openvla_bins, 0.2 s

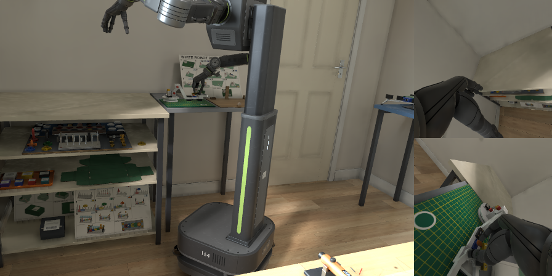R -58 -285 2085, -13 88 45, -95 2 -32, 10, tips 12 23 104, 13 55 106, 5 37 62, -8 34 55, -18 33 50. L -359 -431 1377, -6 96 29, 86 20 -47, 81, tips 13 10 103, 18 -89 104, 3 -90 105, -11 -90 102, -24 -88 86. Base. Camera 1205, 6 -96 -29

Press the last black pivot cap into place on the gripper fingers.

128 126 128 128 128 128 26 129 129 128 128 128 128 128 128 128 128 128 128 128 128 128 128 128 129 128 128 128 255 128 128 128 128 128 128 128 128 128 128 128 128 128 128 128 128 128 128
